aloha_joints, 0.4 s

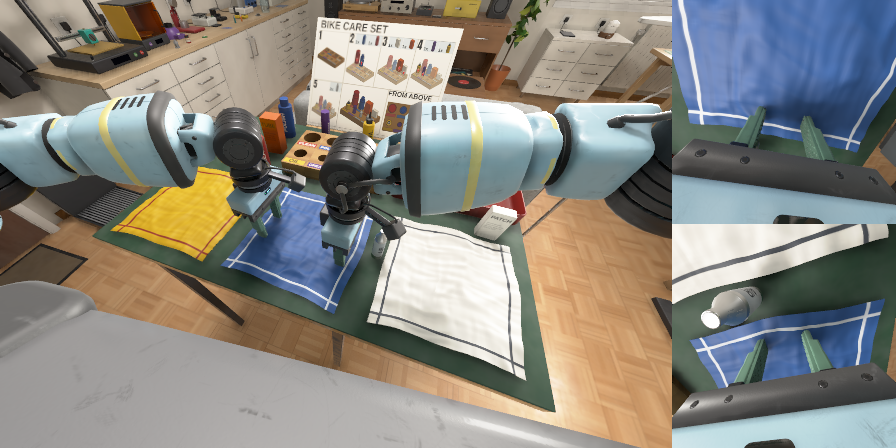R joints 130 4 -107 94 -79 74 8, 440 49 18, 0 0 -100, -98 18 0, 48. L joints 121 49 -98 112 89 -84 -39, 475 229 16, -1 0 -100, -98 19 1, 49. Torso joints 382. Base. Head 12 52. Camera 197 16 417, 60 13 -79, 21 -98 0
[2.112, 0.864, -1.707, 1.950, 1.559, -1.464, -0.681, 0.45, 2.267, 0.066, -1.864, 1.645, -1.387, 1.284, 0.133, 0.44, 0.382, 0.000, 0.000, 0.000, 0.211, 0.909]

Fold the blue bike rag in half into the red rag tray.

[2.106, 0.863, -1.708, 1.949, 1.554, -1.461, -0.681, 0.45, 2.262, 0.065, -1.868, 1.645, -1.391, 1.281, 0.133, 0.44, 0.382, 0.000, 0.000, 0.000, 0.210, 0.909]
